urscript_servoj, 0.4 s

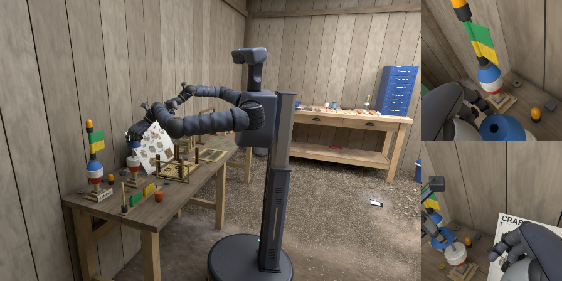R joints 99 65 -90 119 -103 46 -100, 539 -154 1134, 6 64 -77, 100 -9 0, 22, tips 15 21 125, 15 73 126, 6 44 74, -10 40 66, -22 39 60. L joints 80 12 -79 77 37 -96 117, 679 44 1022, 27 -20 -94, -61 -79 0, 34, tips 16 -13 124, 16 -78 125, 6 -45 62, -10 -43 56, -22 -42 51. Torso joints 718. Base. Camera 168 1302 1428, 7 -95 -29, -100 -8 2
servoj([1.7318, 1.1422, -1.5747, 2.0736, -1.7993, 0.8108, -1.7413]) # right
rq_move(195) # right
set_thumb([0.015, 0.021, 0.125]) # right
set_index([0.015, 0.073, 0.126]) # right
set_middle([0.006, 0.044, 0.074]) # right
set_ring([-0.010, 0.040, 0.066]) # right
set_little([-0.022, 0.039, 0.060]) # right
servoj([1.4048, 0.2128, -1.3727, 1.3361, 0.6477, -1.6696, 2.0383]) # left
rq_move(166) # left
set_thumb([0.016, -0.013, 0.124]) # left
set_index([0.016, -0.078, 0.125]) # left
set_middle([0.006, -0.045, 0.062]) # left
set_ring([-0.010, -0.043, 0.056]) # left
set_little([-0.022, -0.042, 0.051]) # left
set_torso([0.718])
set_base([0.000, 0.000, 0.0000])

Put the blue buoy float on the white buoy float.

servoj([1.7315, 1.1424, -1.5748, 2.0729, -1.7980, 0.8099, -1.7429]) # right
rq_move(197) # right
set_little([-0.021, 0.039, 0.060]) # right
servoj([1.4099, 0.1561, -1.3788, 1.2329, 0.6307, -1.6255, 2.0050]) # left
rq_move(206) # left
set_thumb([0.017, -0.038, 0.119]) # left
set_index([0.018, -0.053, 0.119]) # left
set_little([-0.021, -0.042, 0.051]) # left
set_base([0.000, 0.000, -0.0001])
